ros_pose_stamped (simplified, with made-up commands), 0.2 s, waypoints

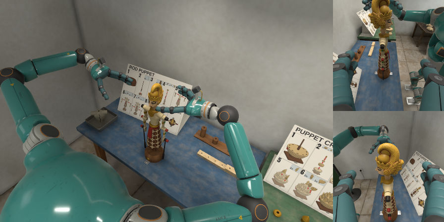R 481 -14 424, -2 98 -21, 100 2 0, 126, tips 0 -75 145, 12 74 146, -12 74 147. L 446 248 366, 1 -94 -35, -100 -1 0, 126, tips 0 74 146, 12 -74 147, -12 -71 147. Base. Camera -80 -380 991, 60 41 -69, 60 -80 4
right_pose: {position: {x: 0.4812, y: -0.0139, z: 0.4236}, orientation: {x: -0.543, y: -0.555, z: -0.443, w: 0.448}}
right_gripper: {position: 0.1261}
right_thumb: {thumb_x: 0.0000, thumb_y: -0.0748, thumb_z: 0.1453}
right_index: {index_x: 0.0115, index_y: 0.0736, index_z: 0.1464}
right_middle: {middle_x: -0.0115, middle_y: 0.0738, middle_z: 0.1465}
left_pose: {position: {x: 0.4462, y: 0.2481, z: 0.3657}, orientation: {x: 0.585, y: -0.576, z: 0.406, w: 0.401}}
left_gripper: {position: 0.1261}
left_thumb: {thumb_x: 0.0000, thumb_y: 0.0741, thumb_z: 0.1458}
left_index: {index_x: 0.0115, index_y: -0.0738, index_z: 0.1469}
left_middle: {middle_x: -0.0115, middle_y: -0.0714, middle_z: 0.1470}
base: {forward: 0.0000, left: 0.0000, turn_left: 0.000}

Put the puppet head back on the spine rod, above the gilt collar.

right_pose: {position: {x: 0.4775, y: -0.0307, z: 0.4276}, orientation: {x: -0.543, y: -0.555, z: -0.442, w: 0.449}}
right_thumb: {thumb_x: 0.0000, thumb_y: -0.0753, thumb_z: 0.1449}
right_index: {index_x: 0.0115, index_y: 0.0739, index_z: 0.1463}
right_middle: {middle_x: -0.0115, middle_y: 0.0742, middle_z: 0.1464}
left_pose: {position: {x: 0.4404, y: 0.2605, z: 0.3687}, orientation: {x: 0.585, y: -0.576, z: 0.406, w: 0.402}}
left_thumb: {thumb_x: 0.0000, thumb_y: 0.0746, thumb_z: 0.1452}
left_index: {index_x: 0.0115, index_y: -0.0740, index_z: 0.1471}
left_middle: {middle_x: -0.0115, middle_y: -0.0736, middle_z: 0.1461}
base: {forward: 0.0000, left: -0.0001, turn_left: 0.000}
